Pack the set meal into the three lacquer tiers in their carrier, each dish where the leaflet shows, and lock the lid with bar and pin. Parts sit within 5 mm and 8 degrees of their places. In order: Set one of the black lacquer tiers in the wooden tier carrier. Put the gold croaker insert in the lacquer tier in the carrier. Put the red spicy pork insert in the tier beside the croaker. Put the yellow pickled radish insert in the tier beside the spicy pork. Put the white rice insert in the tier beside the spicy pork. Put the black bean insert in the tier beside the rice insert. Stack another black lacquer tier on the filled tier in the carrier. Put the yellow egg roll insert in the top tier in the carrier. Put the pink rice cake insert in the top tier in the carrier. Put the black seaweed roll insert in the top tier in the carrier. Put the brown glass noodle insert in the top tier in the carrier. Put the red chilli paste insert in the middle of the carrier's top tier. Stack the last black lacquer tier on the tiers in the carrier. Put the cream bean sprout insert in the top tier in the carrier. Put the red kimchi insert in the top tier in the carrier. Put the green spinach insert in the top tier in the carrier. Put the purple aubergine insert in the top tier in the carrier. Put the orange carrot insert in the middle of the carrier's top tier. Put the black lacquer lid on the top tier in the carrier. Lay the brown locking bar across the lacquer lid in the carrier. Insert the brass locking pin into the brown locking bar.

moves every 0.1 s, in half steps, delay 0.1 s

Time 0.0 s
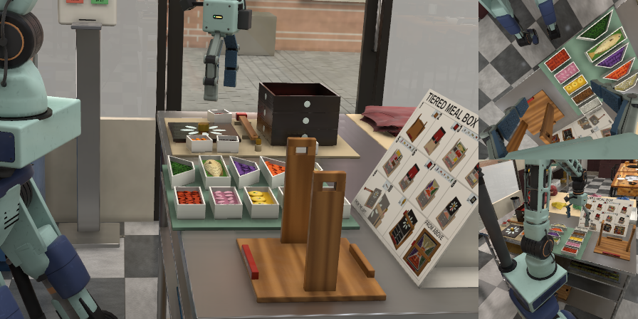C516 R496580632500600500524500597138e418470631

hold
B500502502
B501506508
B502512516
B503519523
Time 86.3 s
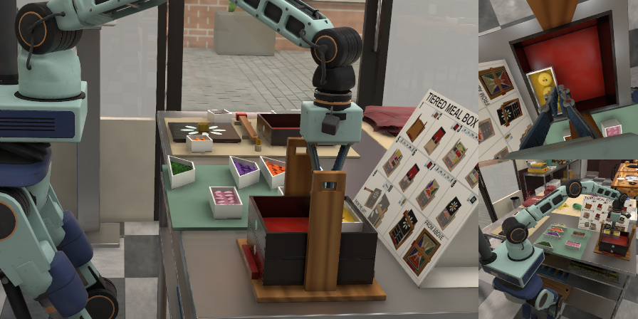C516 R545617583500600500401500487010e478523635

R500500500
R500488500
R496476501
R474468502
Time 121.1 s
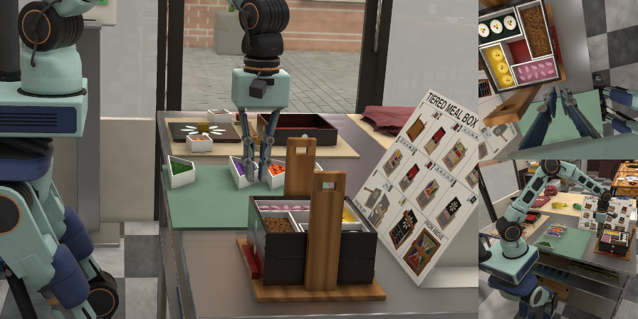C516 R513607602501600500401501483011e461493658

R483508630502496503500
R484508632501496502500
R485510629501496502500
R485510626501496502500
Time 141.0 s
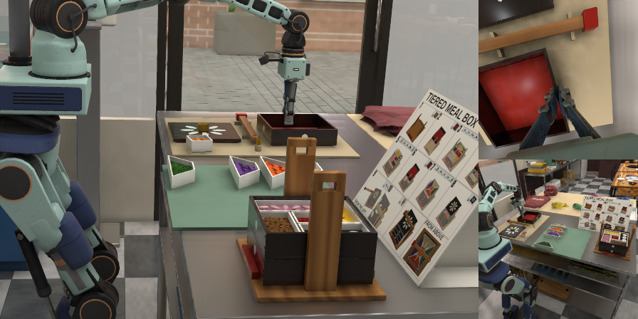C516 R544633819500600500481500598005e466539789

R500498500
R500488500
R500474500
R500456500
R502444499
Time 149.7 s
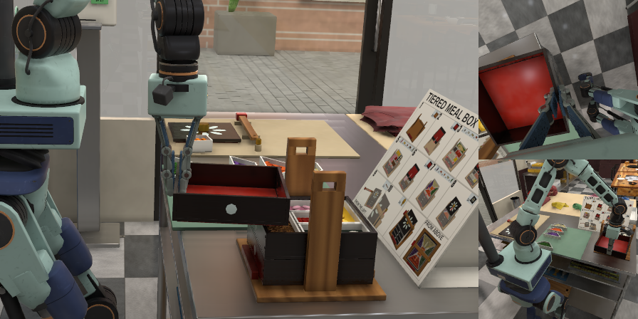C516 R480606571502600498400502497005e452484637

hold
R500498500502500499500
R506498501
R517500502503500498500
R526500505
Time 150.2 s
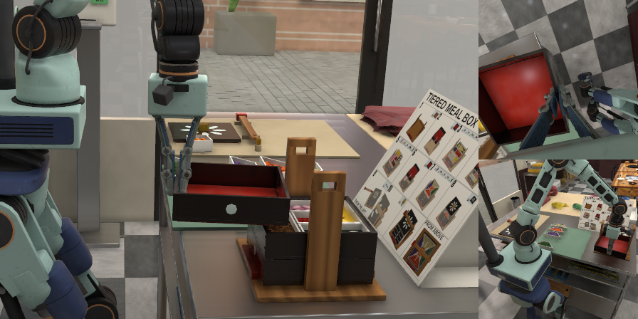C516 R480606571502600499400502497005e452484637

R531498512
R533498510502498499500
R533498498500494497500
R543500488500488497500
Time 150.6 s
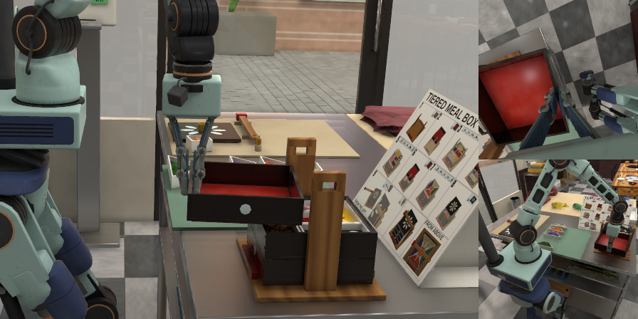C516 R486606572502600500400502497006e454485637

R559502486500486497500
R577502492500488497500
R591502501
R586500508499498498500
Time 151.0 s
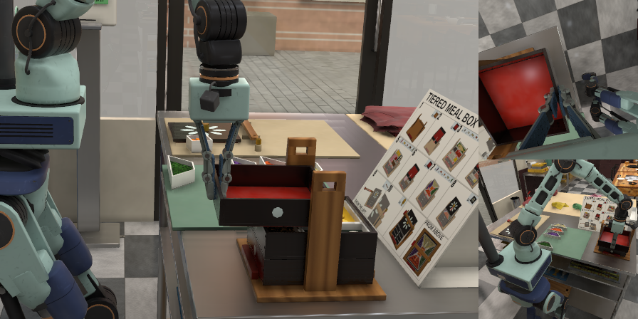C516 R499607570502600501401502488005e460491634

R570500510e535530506
R546500508e524520505
R520498503e508506501
Re499498498
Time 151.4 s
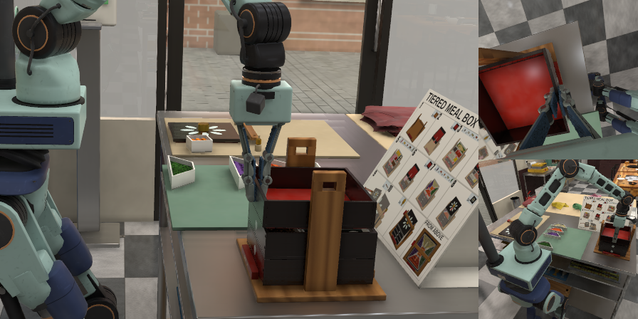C516 R514607571501600501401501487005e468497634

hold
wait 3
R499498498
hold
hold
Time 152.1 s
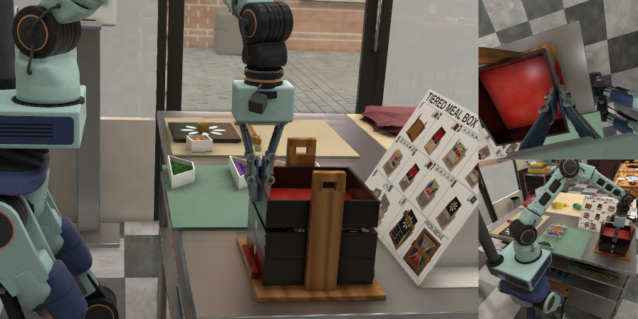C516 R515607571502600501401502487005e468497634

hold
R500504500
R500510500
R500510500
R500506500
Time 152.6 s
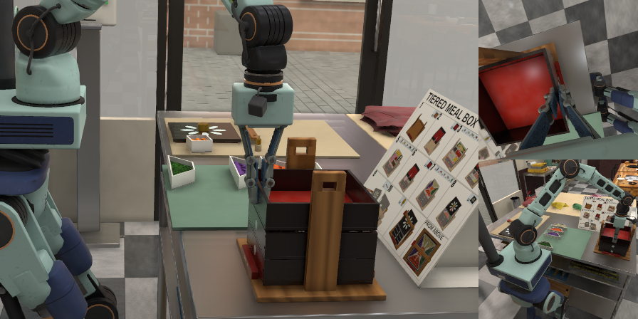C516 R515608571502600501401502487005e468498634

R502502499
hold
R503502500
R503500500
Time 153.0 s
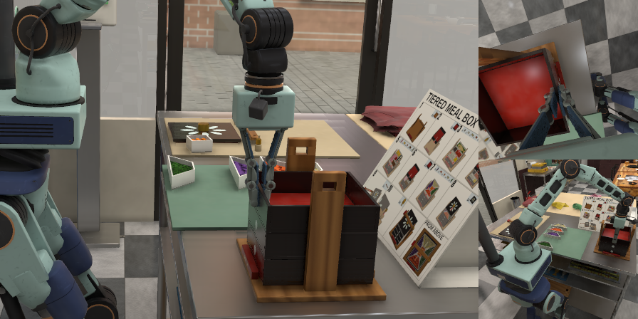C516 R515609571502600501401502487005e468498634

R501500502
R500502500
hold
hold
R500502500500500500518
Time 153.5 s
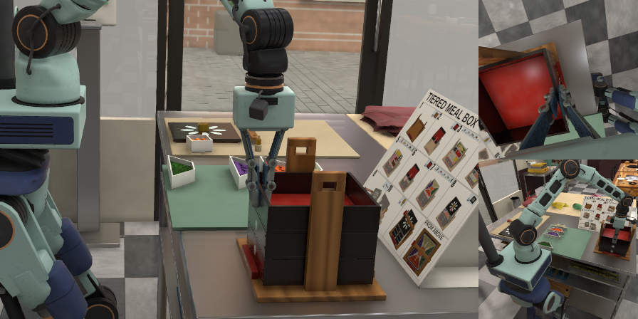C516 R515610571502600500401502487005e469499634

hold
hold
hold
hold
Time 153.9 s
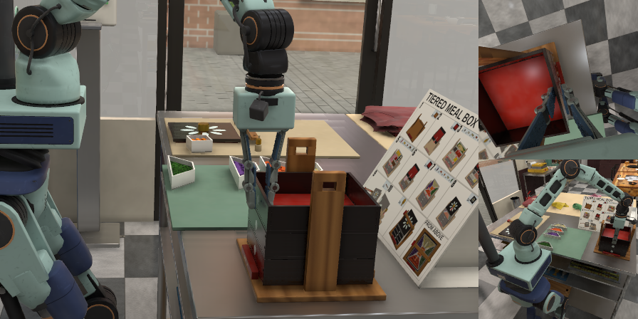C516 R515610571502600500401502487023e469499634

hold
R500492500
R500478500
R499462506
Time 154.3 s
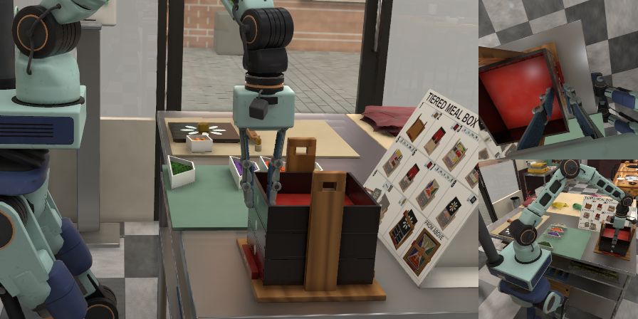C516 R515609571502600500401502487024e468498634

R498448517
R495448546500500500487
R491462584
R491476614
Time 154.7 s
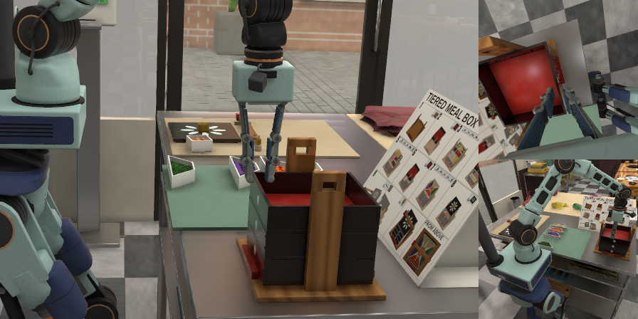C516 R515599578503600500401503487017e464492638

R492486626500500503500e465458574
R502500626e476470568
R518512624e488484557
R531524622e501498552
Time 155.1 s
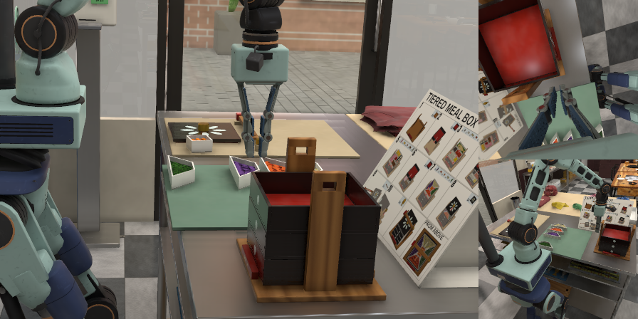C516 R514597605502600500401502487011e456483654

R539530618
R545534616
R549536616
R550536613
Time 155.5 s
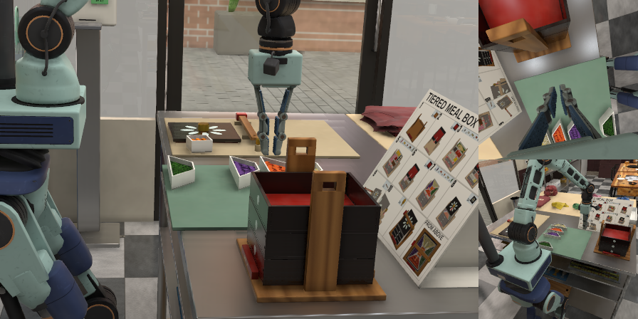C516 R523604631501600500401501487011e458484665

R551536614e531530552
R551536614e532536553
R550534613501498502500e531538552
R550534613e530542550
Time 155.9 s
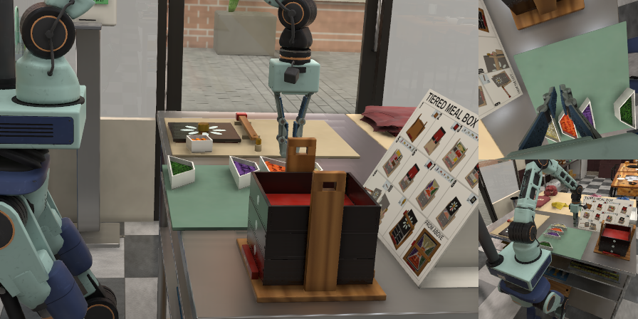C516 R535611656501600500401501487011e465490676

R551536612e530546550
R551538614e530552550
R550536610e529554548
R549534608e528560547
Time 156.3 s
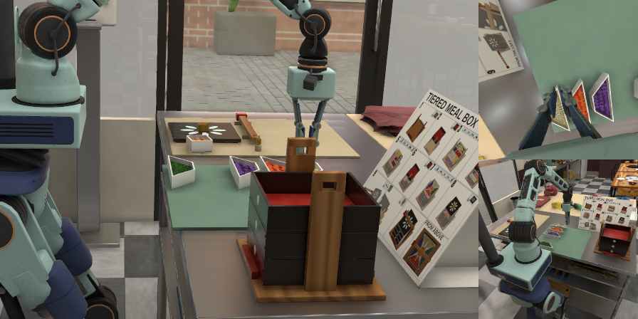C516 R546619680500600500401500487011e472501687

R545532596
R535524576
R524516552502500499500
R513508528
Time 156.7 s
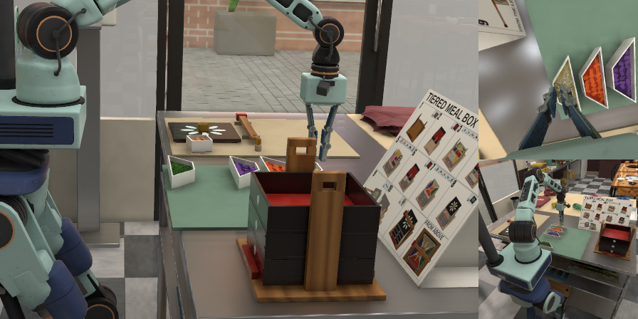C516 R555625699500600499401500486011e477513696

hold
R501500502
hold
hold
R502512499
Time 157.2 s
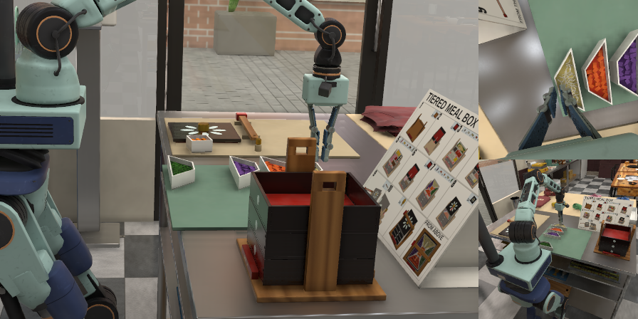C516 R556626702500600500401500486011e478516697

R503522500
R502528503
R501526502
R500514500
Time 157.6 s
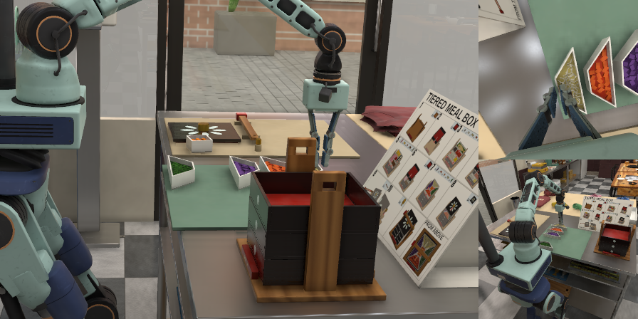C516 R556630702500600500401500486011e479518697

R500504500
R500500500500500500489
hold
hold
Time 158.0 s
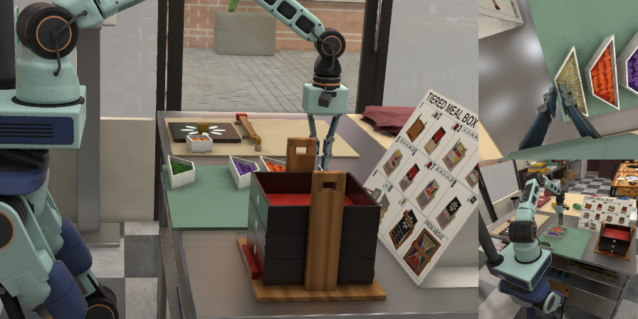C516 R556632702500600500401500486011e480519697

hold
hold
hold
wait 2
R500486500
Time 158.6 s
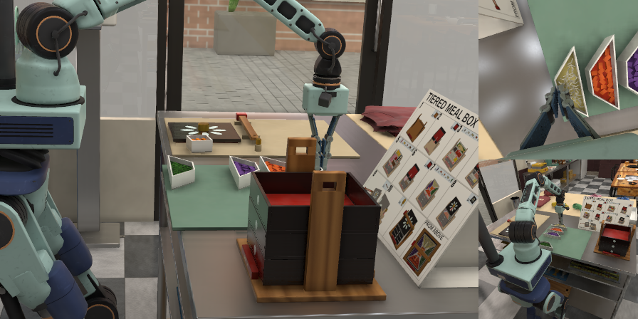C516 R556632702500600500401500487002e480519697

R500468500
R500440500
R500422497500504500500
R500432483501522502500e483472498
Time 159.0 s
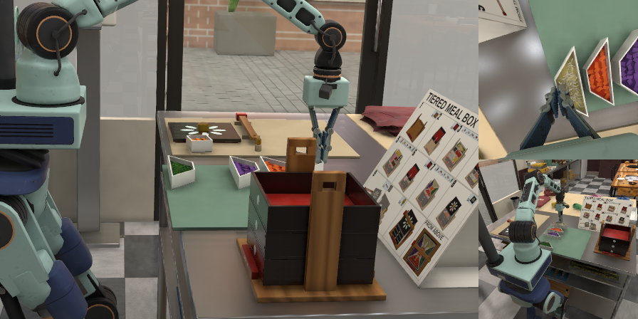C516 R556625702500600500401500486002e478515696

R501456464501540502500e490482497
R500470450498552501500
R499472438498556501500
R500472430500556500500
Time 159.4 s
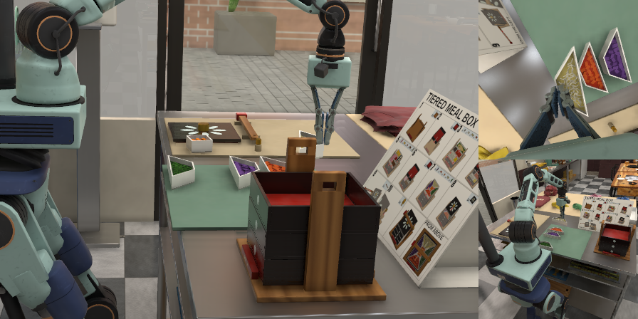C516 R556614695500600500401500512002e475510695

R499474426500554500500
R500476423498554501500
R500476423498556501500
R498476421500554500500
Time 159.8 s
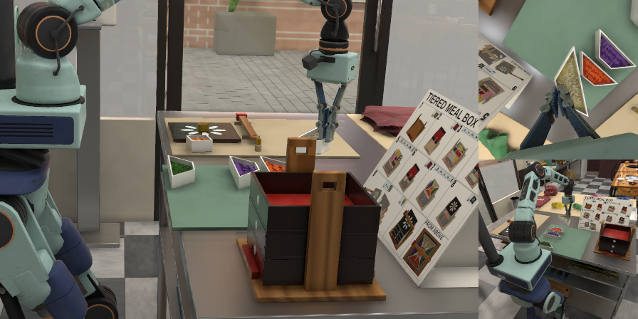C516 R556608679500600500415500552002e475506691

R497476420500554500500e506496481
R499476418500556500500
R500478420498554501500
R500478420498554501500
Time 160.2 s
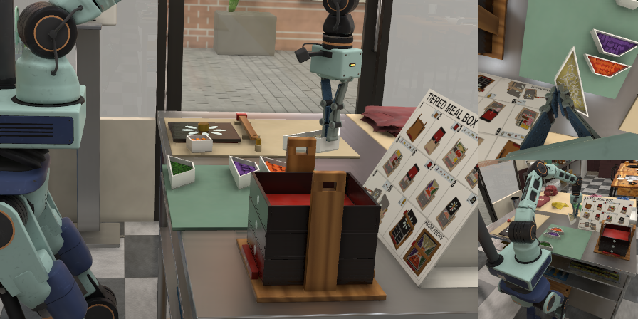C516 R556603662500600500444500583002e476505686

R499476416500556500500
R499478418500554500500
R499478418500554500500
R497480420500554500500e514512472
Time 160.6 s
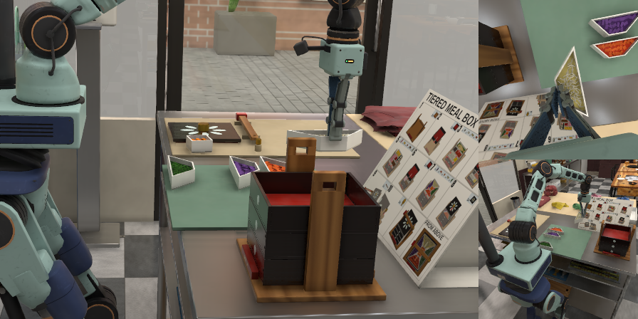C516 R555598644500600500482500598002e478506679

R497478417499556498500
R499480418500554500500
R496480418500554500500
R495484416500556500500
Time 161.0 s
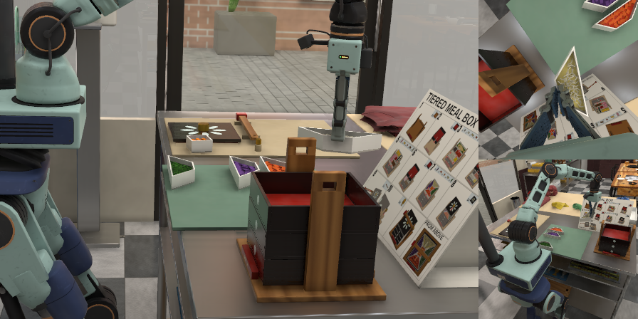C516 R555593626500600500523500597002e481508672

R494484419499554498500
R493488418498554501500
R494492419500554500500
R490496417499556498500e512526453
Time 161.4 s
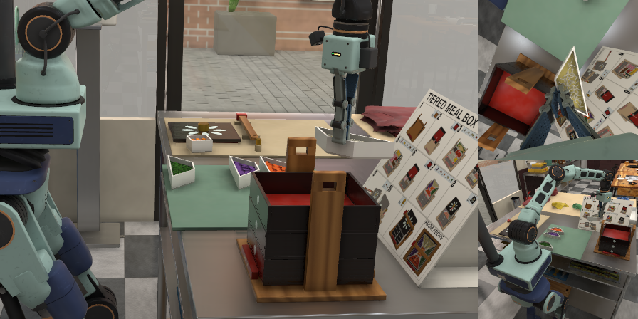C516 R553590608500600500561500579002e484512661

R484500419499554498500e509524456
R479504418500554500500e506522451
R476508418500556500500
R475510426499550498500
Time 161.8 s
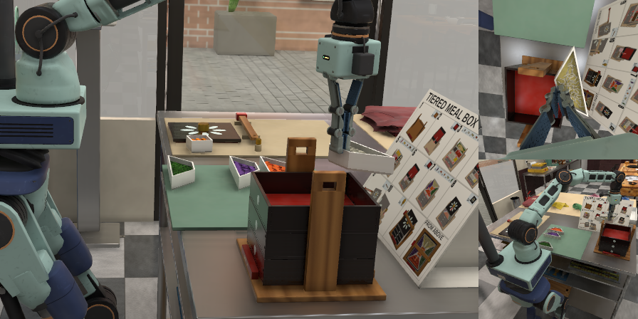C516 R550590590500600500588500547002e486517650

R476510435499544498500
R482508453500532500500
R490504473500518500500
R496500488499508498500
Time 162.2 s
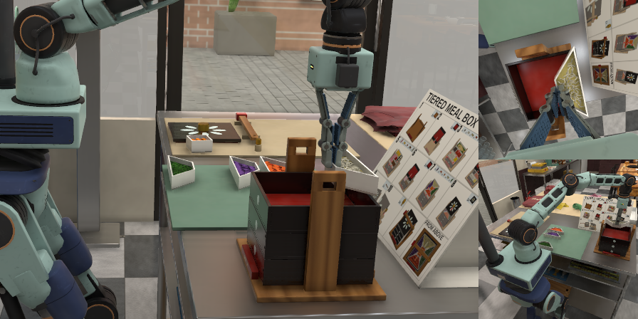C516 R545592577500600500599500516002e486521641

hold
hold
hold
R502506503498500501500
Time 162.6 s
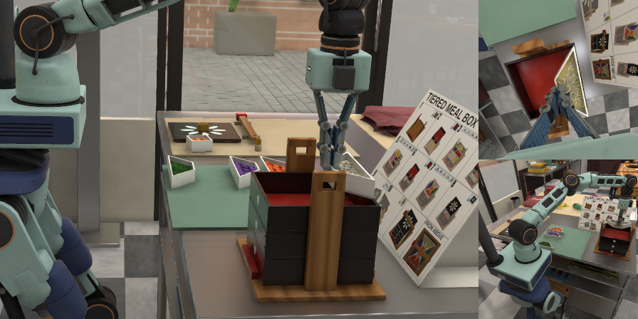C516 R545593575500600500599500513002e486521640

R504512505
R505516504
R506518501
R504518499
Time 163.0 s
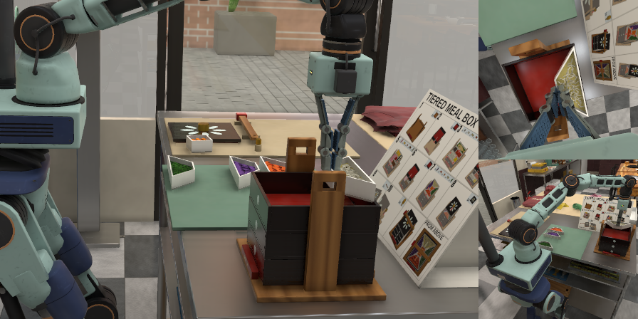C516 R545595576500600499599501513002e486522641

R501520502
R498526501
R501532502
R500532500
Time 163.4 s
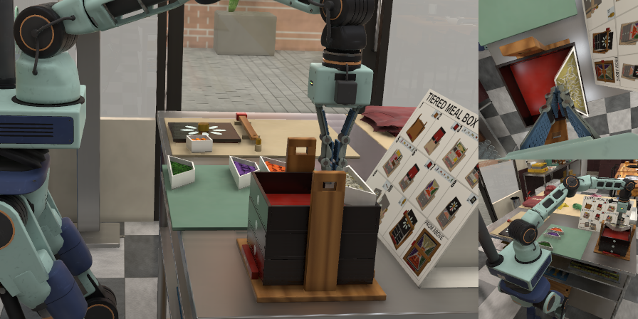C516 R546600576500600499599500513002e487524641

R500524500
R500510500
R500502500
hold
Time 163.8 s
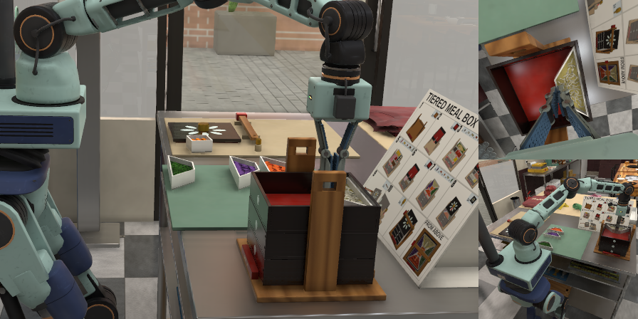C516 R546605576500600499599500513002e488526641

hold
R500500500498500501510
R500500500498500501505
hold
hold
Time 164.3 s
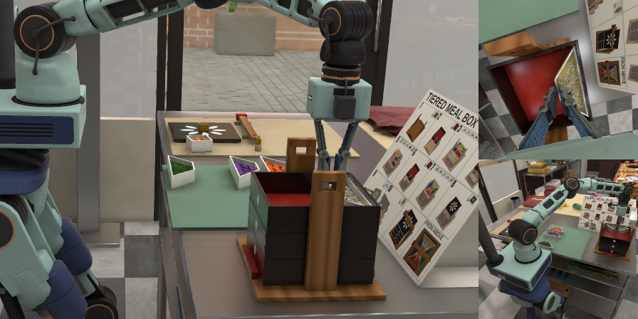C516 R546605576499600499599501513011e488526641

R500498500
R500488500
R504474505e498494504
R516464528e500492517
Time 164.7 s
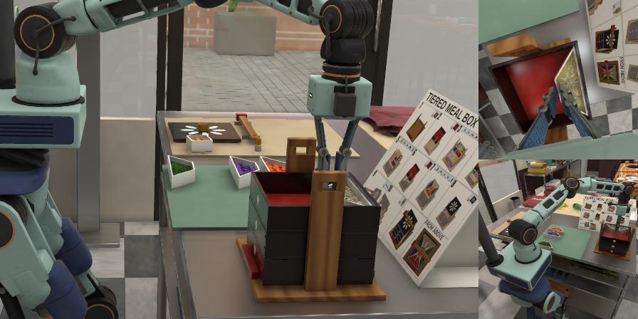C516 R546603576499600499599501513011e488525642

R530464557e501488532
R536470588e502482556
R532482609500500500500e502480576
R520494620e497474590
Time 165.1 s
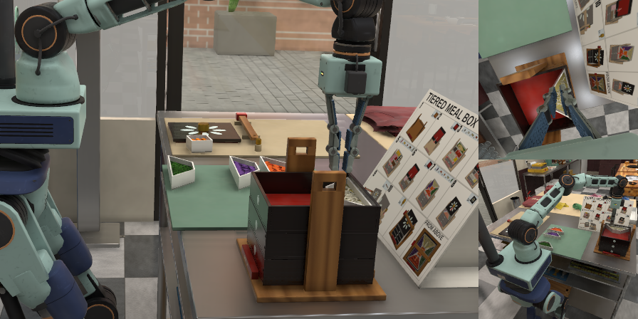C516 R552596590500600499599500513011e488522649

R505506624e491472597
R491518622e483472598
R483528618e478478594
R480534620e474482592
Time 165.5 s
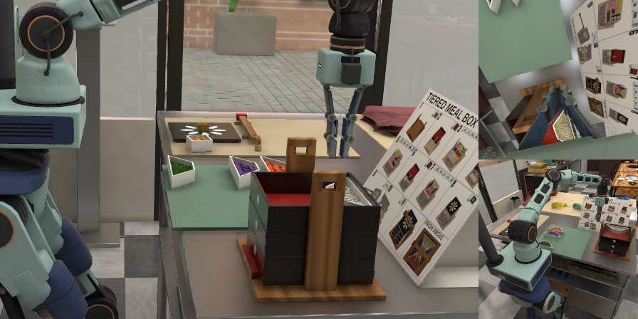C516 R553599617500600499599500513011e486516670

R478536617e472486586
R477538615e470490580
R478538617501498502500e469496576
R479540618e467500572
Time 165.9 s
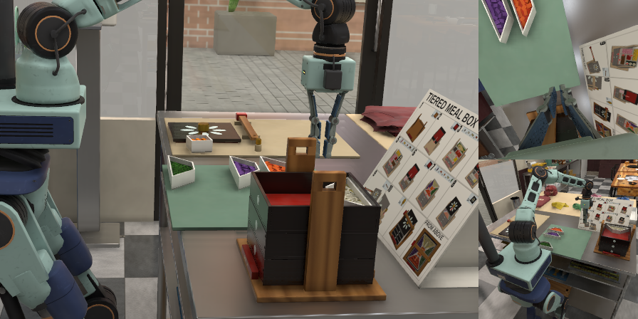C516 R548607642500600499599500513011e480513689

R478538617e466502568
R476540618e465506566
R478538617e464508562
R478540617e464512559
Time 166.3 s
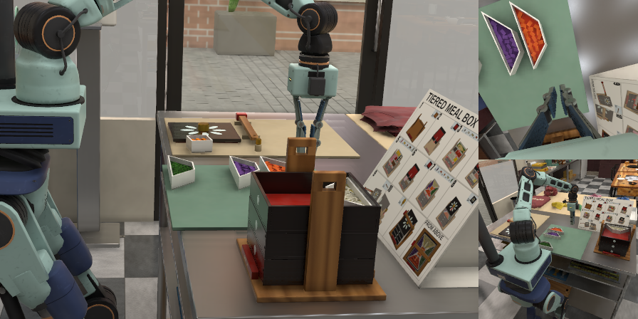C516 R543615668500600499599500513011e472513705

R477538612503500500500e466516555
R480536603
R483530590
R488522564
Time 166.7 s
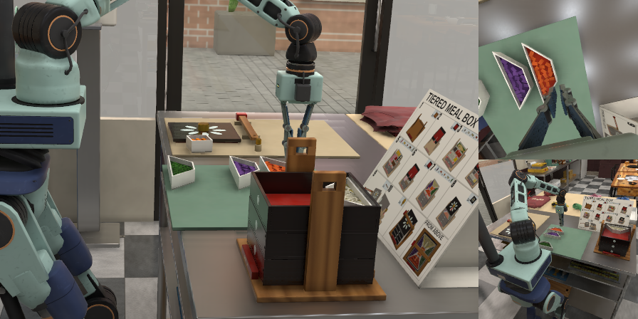C516 R539623692500600500599500513011e465516717

R491514542
R496506518
hold
hold
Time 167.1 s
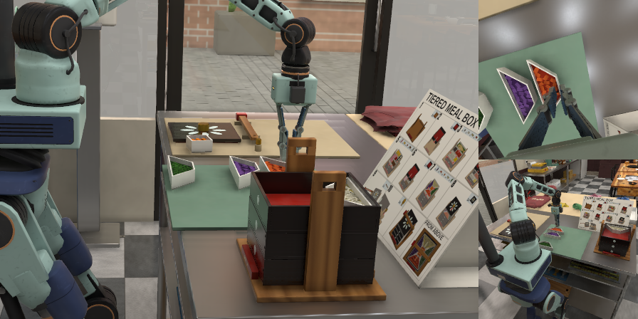C516 R537626700500600500599500513011e462518721

hold
R501512502
R502524503
R503530500
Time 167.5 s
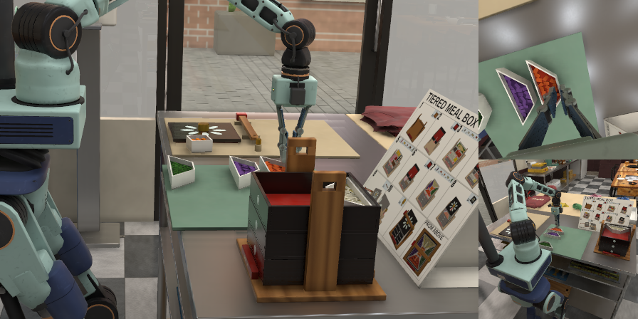C516 R538628700500600500599500513011e462518721

R502526499
R500516500
hold
R501504502500500500489
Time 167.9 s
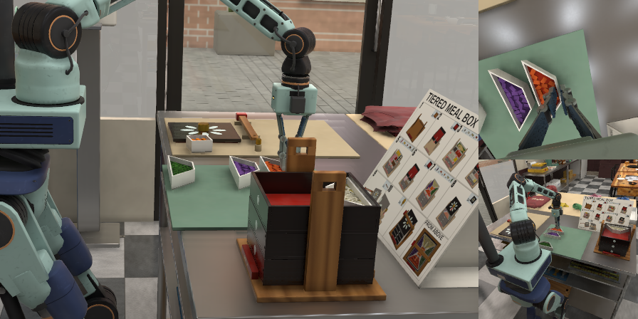C516 R538632700500600500599500513011e464521721

R501502502
hold
hold
hold
